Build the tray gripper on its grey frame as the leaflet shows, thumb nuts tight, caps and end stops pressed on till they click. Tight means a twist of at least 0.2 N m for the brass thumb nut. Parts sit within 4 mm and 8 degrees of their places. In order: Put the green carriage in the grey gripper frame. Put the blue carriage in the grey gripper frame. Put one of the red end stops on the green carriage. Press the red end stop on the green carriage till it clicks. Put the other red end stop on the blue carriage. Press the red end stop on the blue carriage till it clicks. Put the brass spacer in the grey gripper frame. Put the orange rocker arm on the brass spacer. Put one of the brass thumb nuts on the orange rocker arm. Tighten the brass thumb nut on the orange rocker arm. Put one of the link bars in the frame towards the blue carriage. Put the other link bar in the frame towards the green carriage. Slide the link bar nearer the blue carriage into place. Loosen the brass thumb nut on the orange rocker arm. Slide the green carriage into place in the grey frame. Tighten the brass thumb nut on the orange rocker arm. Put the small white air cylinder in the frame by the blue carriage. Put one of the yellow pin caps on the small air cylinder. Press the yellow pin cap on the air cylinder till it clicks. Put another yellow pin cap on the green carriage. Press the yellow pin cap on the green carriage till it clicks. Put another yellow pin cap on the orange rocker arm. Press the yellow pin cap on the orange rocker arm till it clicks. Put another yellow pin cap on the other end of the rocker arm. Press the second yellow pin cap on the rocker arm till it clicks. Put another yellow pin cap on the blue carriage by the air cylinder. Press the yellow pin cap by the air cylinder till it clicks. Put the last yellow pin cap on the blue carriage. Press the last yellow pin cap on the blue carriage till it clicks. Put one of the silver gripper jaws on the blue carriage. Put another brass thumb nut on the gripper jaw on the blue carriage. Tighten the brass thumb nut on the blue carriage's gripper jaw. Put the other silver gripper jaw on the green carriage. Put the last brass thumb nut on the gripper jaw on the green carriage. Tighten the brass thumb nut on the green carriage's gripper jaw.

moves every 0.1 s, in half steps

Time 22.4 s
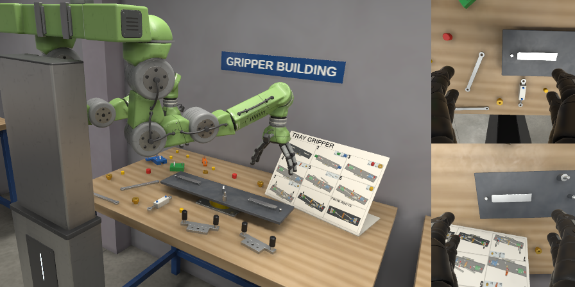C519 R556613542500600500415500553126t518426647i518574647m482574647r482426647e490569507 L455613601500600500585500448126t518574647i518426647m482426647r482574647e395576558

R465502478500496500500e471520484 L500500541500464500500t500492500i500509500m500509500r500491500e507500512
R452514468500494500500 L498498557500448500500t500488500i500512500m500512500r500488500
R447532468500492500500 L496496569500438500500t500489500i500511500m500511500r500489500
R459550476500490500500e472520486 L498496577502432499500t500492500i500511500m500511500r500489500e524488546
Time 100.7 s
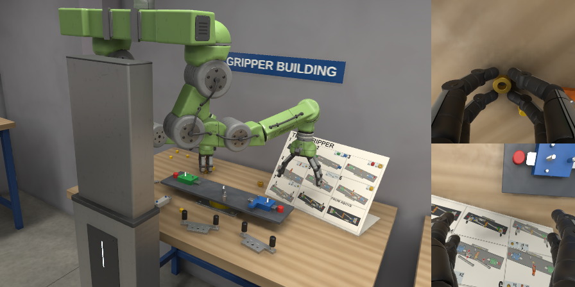C519 R583628552500600500411500545126t518426647i518574647m482574647r482426647e516578517 L491664643500600500478500598009t518512647i518487647m482486646r482513646e438603587

Lt500495500i500505500m500504500r500495500
Lt500495500i500505500m500505500r500495500
Lt500494500i500505500m500505500r500495500
Li500505500m500505500r500495500
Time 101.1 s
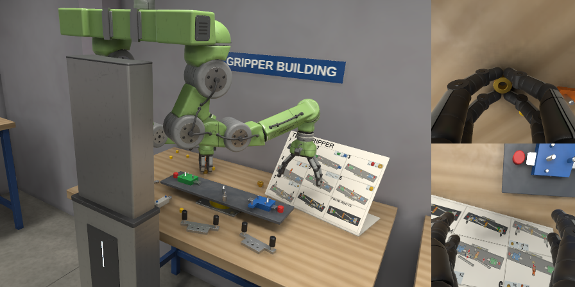C519 R583628552500600500411500545126t518426647i518574647m482574647r482426647e516578517 L491664643500600500478500598000t518507647i518492647m482491647r482508647e438603587

Lm500505500r500499500
Lt500497498i500505498m500504498r500496498
Lt500493496i500510495m500508495r500491495
Lt500490494i500514492m500512493r500486493
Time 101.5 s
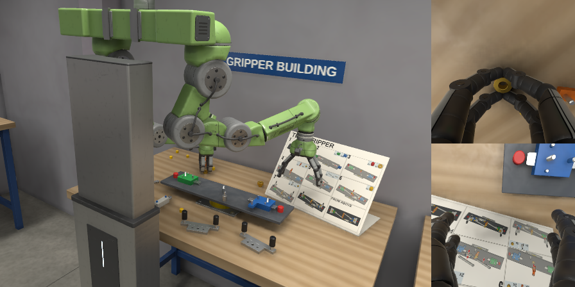C519 R583628552500600500411500545126t518426647i518574647m482574647r482426647e516578517 L491664643500600500478500598000t518506647i518493647m482493646r482507646e438603587

Lt500489495i500515493m500513494r500485493
L497492499r500486494
L497478499
L498452496500494500500
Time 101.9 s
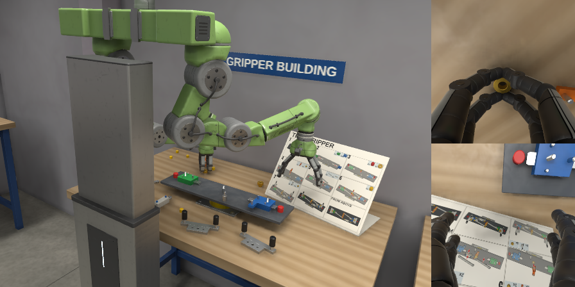C519 R583628552500600500411500545126t518426647i518574647m482574647r482426647e516578517 L491663643500600500478500598000t519505646i518494647m482494646r482505646e438603587

L501426491500482500500
L507416471500468500500
L515420444500458500500
L522436419498452501500
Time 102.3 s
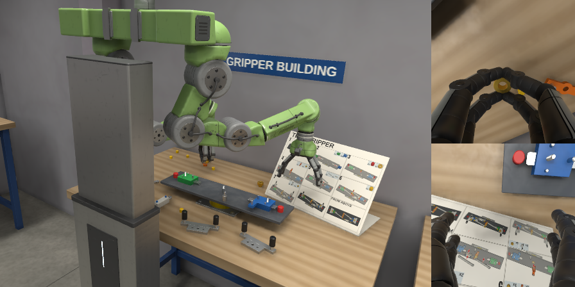C519 R583628552500600500411500545126t518426647i518574647m482574647r482426647e516578517 L493647636500600501458499591000t519505646i518494647m482494646r482505646e438601584

L529456403498450501500
L532476395498448501500
L531490394498448501500
L530496392498448501500
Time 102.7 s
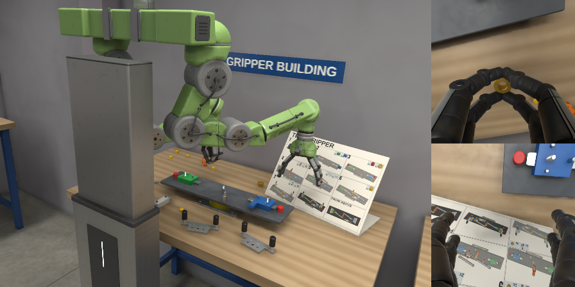C519 R583628552500600500411500545126t518426647i518574647m482574647r482426647e516578517 L500640615500600501428499569000t519505646i518494647m482494646r482505646e438602575

L532498391497448499500
L532500391497448499500
L530500392498450501500
L528498392500450500500
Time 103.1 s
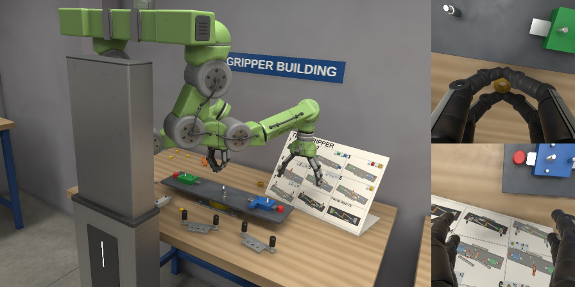C519 R583628552500600500411500545126t518426647i518574647m482574647r482426647e516578517 L507640592499600501407499537000t519505646i518494647m482494646r482505646e439605568

L528498397499452498500
L524500412497458499500
L516498435497470499500
L508498462497482499500
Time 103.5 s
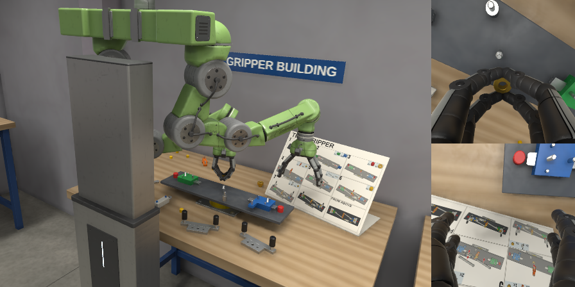C519 R584628552500600500411500545126t518426647i518574647m482574647r482426647e516578517 L512640573499600501400499507000t519505646i518494647m482494646r482505646e441606563

L502498484
hold
hold
hold
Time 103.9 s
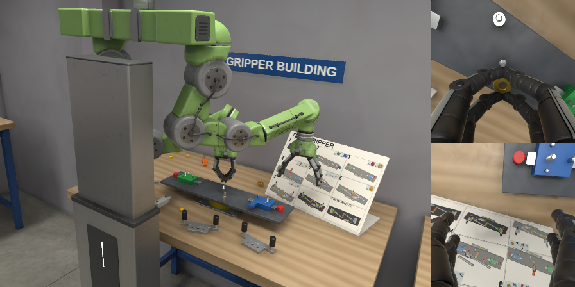C519 R583628552500600500411500545126t518426647i518574647m482574647r482426647e516578517 L513640571500600500400500504000t519505646i518494647m482494646r482505646e442606562

L497502482
L497508467e495502489
L496520471e492504491
L496530484e489508494
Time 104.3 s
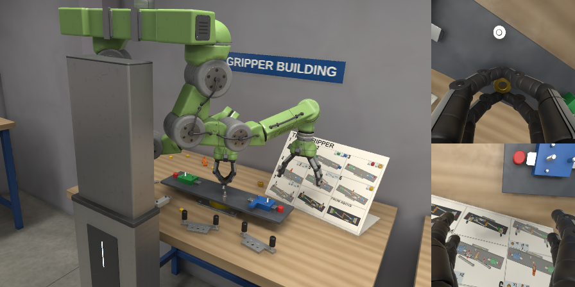C519 R584628552500600500411500545126t518426647i518574647m482574647r482426647e516578517 L513643567500600500400500504000t519505646i518494647m482494646r482505646e441606561

L495530493e490508498
L497522499
L498518501
L498518501
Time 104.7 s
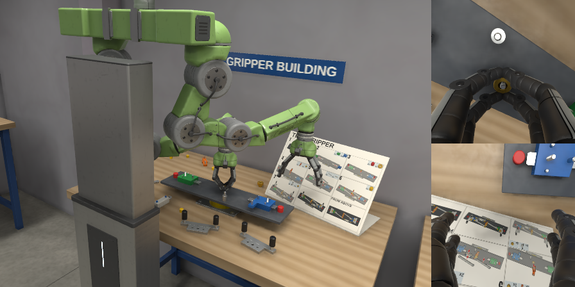C519 R583628552500600500411500545126t518426647i518574647m482574647r482426647e516578517 L513648566500600500400500504000t519505646i518494647m482494646r482505646e439608561

L497516499
L497514499
L497508499
hold
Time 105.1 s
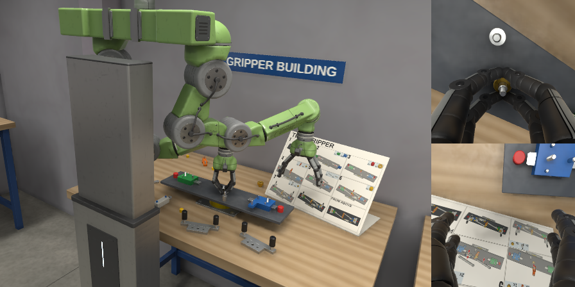C519 R584628552500600500411500545126t518426647i518574647m482574647r482426647e516578517 L513652566500600500400500504000t519505646i518494647m482494646r482505646e438609560

hold
Lr500487494
Lt500496497i500508495m500507496r500493496
Lt500506499i500497498m500496499r500505499
Lt500513500i500489500m500489501r500512501
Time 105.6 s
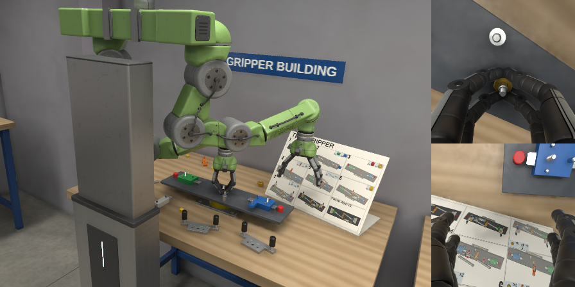C519 R584628552500600500411500545126t518426647i518574647m482574647r482426647e516578517 L513652566500600500400500504000t519508646i518493645m482492645r482507645e438609560

Lt500512501i500488501m500488501r500512501
Li500490501r500510501
hold
Li500499500r500502500
hold
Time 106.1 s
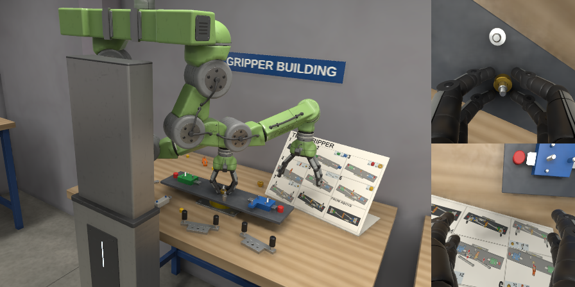C519 R584628552500600500411500545126t518426647i518574647m482574647r482426647e516578517 L513652566500600500400500504021t519518647i518481646m482481646r482519647e438609560

hold
L497474503t500506500i500495500m500495500r500505500
L494448511t500507500i500493500m500493500r500507500
L487442540500498500500
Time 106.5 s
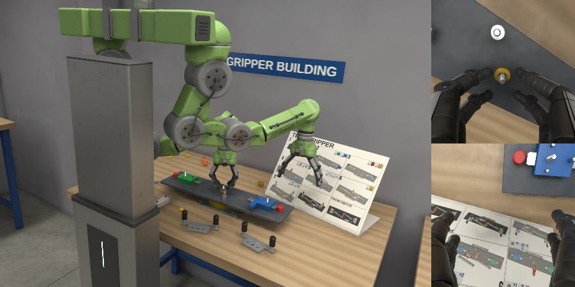C519 R584628552500600500411500545126t518426647i518574647m482574647r482426647e516578517 L512645568500600500400500504031t519524647i518477646m482477646r482523647e439607561

L481452573500496500500
L478472596500496500500
L475490606501496502500
L474498609503496501500
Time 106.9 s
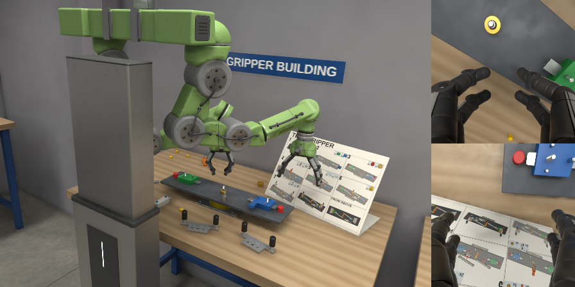C519 R583628552500600500411500545126t518426647i518574647m482574647r482426647e516578517 L508640589500600499400500501034t519525647i518475646m482475646r482525647e439604566

L475500610503496501500
L474498609502496499500
L473498607502496499500
L473498607502496499500
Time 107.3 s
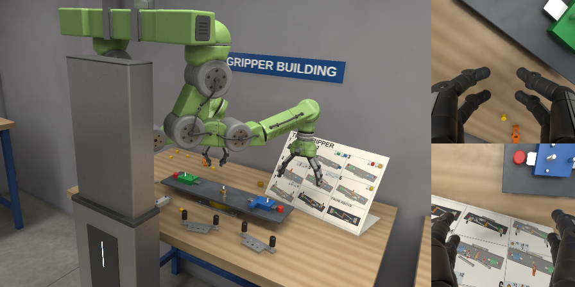C519 R584628552500600500411500545126t518426647i518574647m482574647r482426647e516578517 L503640612500600499400500498034t519525647i518475646m482475646r482526647e439602574

L474500609503496501500
L474498609503496501500
L474498609502496499500
L473498607502496499500
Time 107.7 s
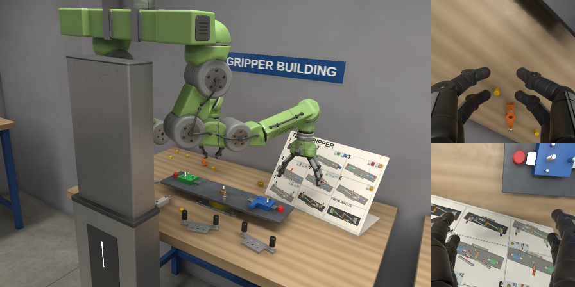C519 R584628552500600500411500545126t518426647i518574647m482574647r482426647e516578517 L498640636500600499400500495034t519525647i518475646m482475646r482526647e442600585

L474498609502496499500
L476498608502496499500
L475500606502496499500
L475506606502496499500
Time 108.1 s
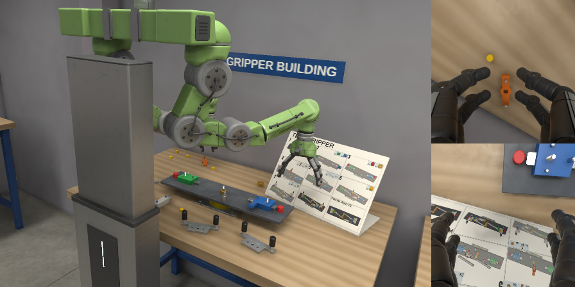C519 R583628552500600500411500545126t518426647i518574647m482574647r482426647e516578517 L493640660500600499400500492034t519525647i518475646m482475646r482526647e445594599

L476518602502496499500
L482542581
L487564556504496498500
L492562527
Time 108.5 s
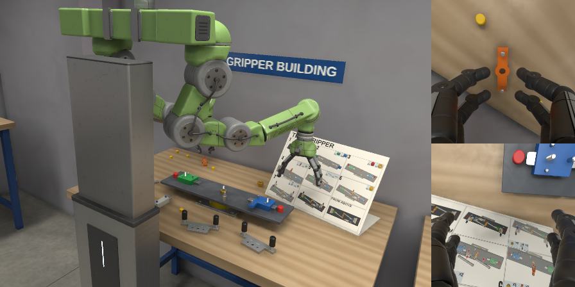C519 R583628552500600500411500545126t518426647i518574647m482574647r482426647e516578517 L489651676499600499401499489034t519525647i518475646m482475646r482526647e446586611

L499548507
L501526497
hold
hold
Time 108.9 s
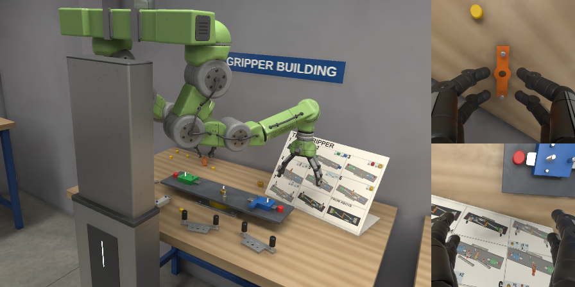C519 R583628552500600500411500545126t518426647i518574647m482574647r482426647e515578517 L489656676500600500401500489034t519525647i518475646m482475646r482526647e446586612

hold
L498514496
L498530496
L498534496
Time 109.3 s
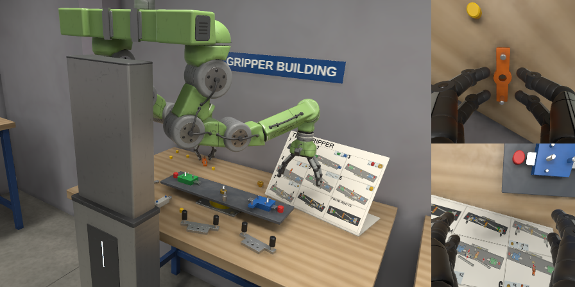C519 R583628552500600500411500545126t518426647i518574647m482574647r482426647e516578517 L489660676500600500401500489034t519525647i518475646m482475646r482526647e446587612

L499530498
L499522498
L499514498
hold
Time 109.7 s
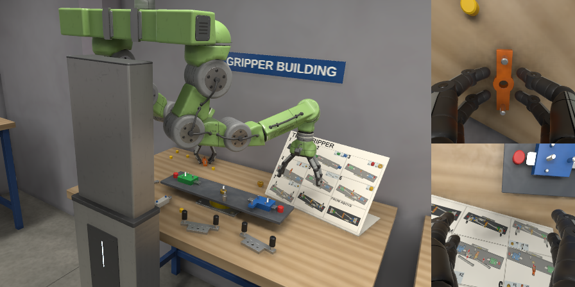C519 R583628552500600500411500545126t518426647i518574647m482574647r482426647e516578517 L490664676500600500401500489034t519525647i518475646m482475646r482526647e447585613

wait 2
Lt500497500i500502500m500502500r500497500
Lt500494500i500504500m500504500r500495500
hold
Lt500494500i500504500m500504500r500495500
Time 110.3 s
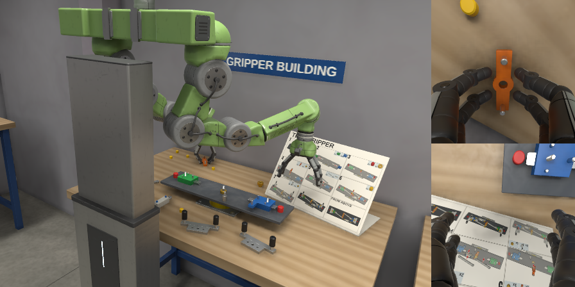C519 R583628552500600500411500545126t518426647i518574647m482574647r482426647e516578517 L489664676500600500401500489027t519521647i518478646m482477646r482522646e447585613

Lt500494500i500504500m500504500r500495500
Lt500494499i500504500m500504500r500495500
Lt500494499i500504500m500504500r500495500
Lt500494500i500504500m500504500r500495500
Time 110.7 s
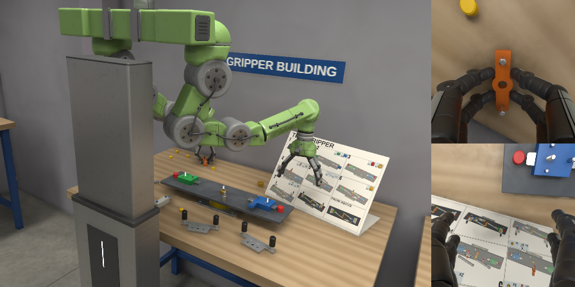C519 R583628552500600500411500545126t518426647i518574647m482574647r482426647e516578517 L489664676500600500401500489018t519515647i518482646m482482646r482517647e447585613

Lt500501500i500499500m500504500r500495500
Lt500497499i500504499m500504499r500496499
L497502497t500492496i500512495m500511495r500489495
Lt500487494i500520492m500518492r500482492
L497498497t500486494i500520492m500519492r500481491
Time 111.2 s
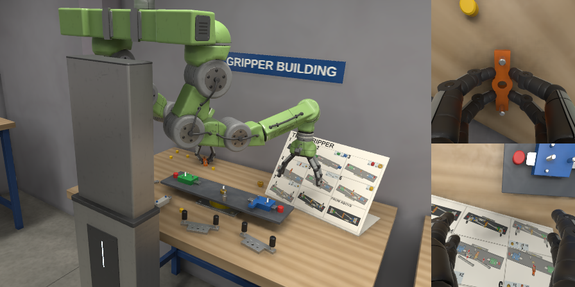C519 R583628552500600500411500545126t518426647i518574647m482574647r482426647e516578517 L489665676500600500401500489015t519514646i518483646m482484646r482515646e447586613

L497486499
L499468498r500482492
L498440496500504500500
L500420489500506500500
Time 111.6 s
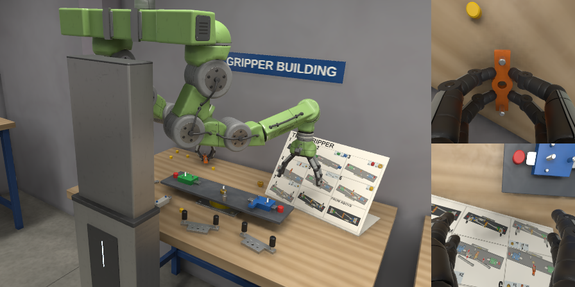C519 R583628552500600500411500545126t518426647i518574647m482574647r482426647e516578517 L489658676500600500400500490015t519514646i518483646m482484646r482514646e446587611

L505410470500510500500
L508414447498514501500
L514432425498516501500
L519452407498516501500
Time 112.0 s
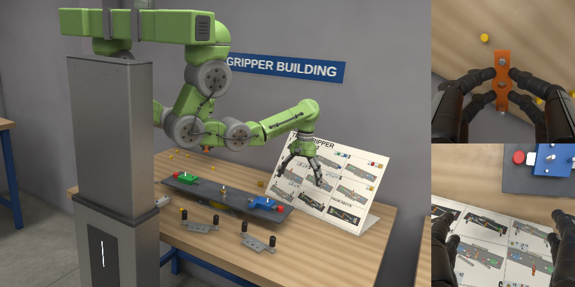C519 R583628552500600500411500545126t518426647i518574647m482574647r482426647e516578517 L491641666501600501400501500014t519514646i518483646m482484646r482514646e445591604

L520472398499516503500
L521486396499516503500
L520496394498518501500
L522498393498518501500
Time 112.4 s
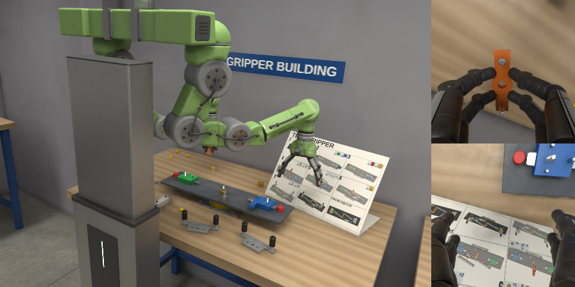C519 R584628552500600500411500545126t518426647i518574647m482574647r482426647e516578517 L496637644501600501401500512014t519514646i518483646m482484646r482514646e443597591

L522500393498516501500
L520500394498516501500
L519500392496516502500
L522500393498516501500
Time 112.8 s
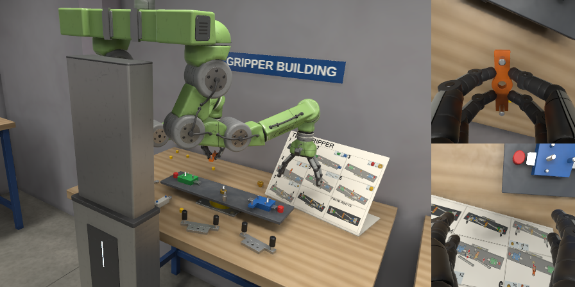C519 R583628552500600500411500545126t518426647i518574647m482574647r482426647e516578517 L501637621500600501403500524014t519514646i518483646m482484646r482514646e441600579

L522500393498516501500
L520500394498516501500
L520500394498516501500
L520500394497516499500
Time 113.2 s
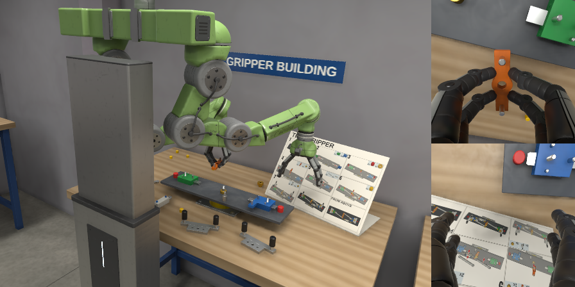C519 R584628552500600500411500545126t518426647i518574647m482574647r482426647e516578517 L506637598500600501406499535014t519514646i518483646m482484646r482514646e439602570

L520500394497518499500
L518502395498516501500
L519502401500516500500
L518504410499514498500
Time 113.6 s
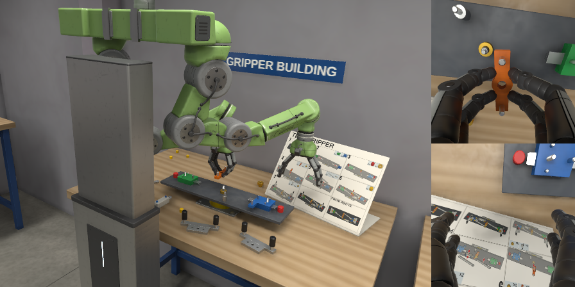C519 R583628552500600500411500545126t518426647i518574647m482574647r482426647e516578517 L511638576500600501411499546014t519514646i518483646m482484646r482514646e440603563

L511510434497510499500
L505514461497506499500
L501508482497504499500
hold
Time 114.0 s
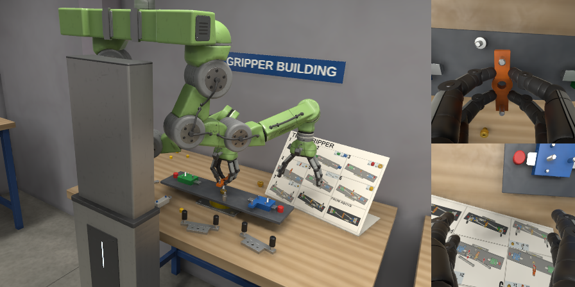C519 R584628552500600500411500545126t518426647i518574647m482574647r482426647e516578517 L513640565500600500414500551014t519514646i518483646m482484646r482514646e441604560

hold
hold
L496516502500502500500
L494532502
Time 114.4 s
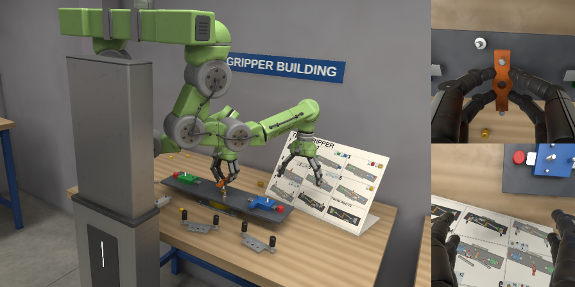C519 R583628552500600500411500545126t518426647i518574647m482574647r482426647e516578517 L513642566500600500414500552014t519514646i518483646m482484646r482514646e440605561

L494532500500502500500
L496524500
L497518499
L497516499
